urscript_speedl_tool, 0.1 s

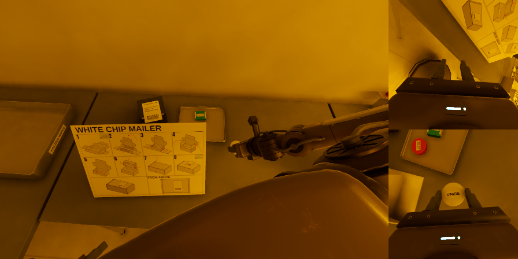R 173 665 360, -24 85 46, 93 7 37, 58. L -281 660 12, 26 74 62, 72 -57 39, 35. Base. Camera 748, 0 83 55, 100 0 0

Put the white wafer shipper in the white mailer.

speedl(in_tool([-0.223, 0.055, -0.191, -0.10, -0.07, 0.40]), a=5) # right
rq_move(129) # right
speedl(in_tool([0.000, 0.000, 0.000, 0.00, 0.00, 0.00]), a=5) # left
rq_move(174) # left
set_base([0.000, 0.000, 0.00])
